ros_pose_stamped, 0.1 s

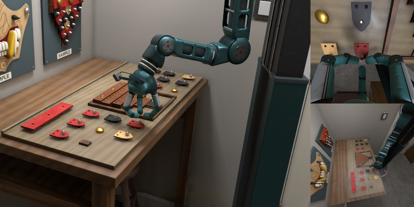R 349 133 54, 0 0 -100, -79 -61 0, 18, tips 0 -17 137, 15 9 137, -15 9 137. Base. Camera 329 1295 601, -2 -92 -39, -100 -1 7
pose: {position: {x: 0.3492, y: 0.1328, z: 0.0545}, orientation: {x: 0.899, y: -0.439, z: 0.000, w: 0.001}}
gripper: {position: 0.0179}
thumb: {thumb_x: 0.0000, thumb_y: -0.0171, thumb_z: 0.1366}
index: {index_x: 0.0149, index_y: 0.0086, index_z: 0.1365}
middle: {middle_x: -0.0151, middle_y: 0.0087, middle_z: 0.1365}
base: {forward: 0.0000, left: 0.0000, turn_left: 0.000}

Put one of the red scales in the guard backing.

pose: {position: {x: 0.3496, y: 0.1343, z: 0.0532}, orientation: {x: 0.899, y: -0.439, z: -0.001, w: -0.001}}
thumb: {thumb_x: 0.0000, thumb_y: -0.0170, thumb_z: 0.1366}
index: {index_x: 0.0149, index_y: 0.0088, index_z: 0.1358}
middle: {middle_x: -0.0153, middle_y: 0.0082, middle_z: 0.1366}
base: {forward: 0.0000, left: 0.0000, turn_left: 0.001}
